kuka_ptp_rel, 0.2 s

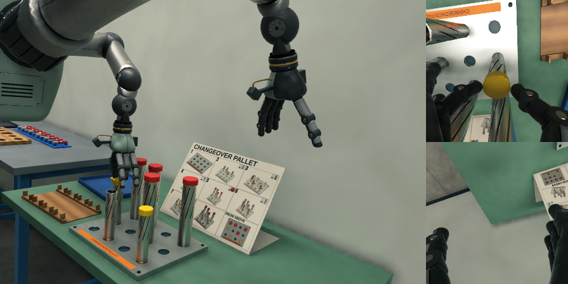R joints 144 64 -133 104 -74 10 37, 563 -426 425, 35 0 -94, 1 100 0, 126, tips 0 -75 145, 23 74 147, 0 74 147, -23 74 147. L joints 98 26 -116 127 -66 -7 102, 368 94 177, -1 -3 -100, -7 100 -2, 37, tips 0 27 144, 23 -78 145, 0 -27 146, -23 -78 145. Torso joints 873. Base. Camera -34 -964 524, 57 80 -18, 82 -56 12

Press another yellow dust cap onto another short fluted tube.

L: PTP_REL {A1 3.10, A2 0.97, A3 2.62, A4 2.24, A5 -1.99, A6 3.74, A7 1.81}
L: GRIP(51.9)
L: SET_thumb({thumb_x 0.0, thumb_y 5.4, thumb_z -0.3})
L: SET_index({index_x 0.0, index_y -12.3, index_z -7.1})
L: SET_middle({middle_x 0.0, middle_y -4.1, middle_z -0.1})
L: SET_ring({ring_x 0.0, ring_y -15.2, ring_z -8.1})
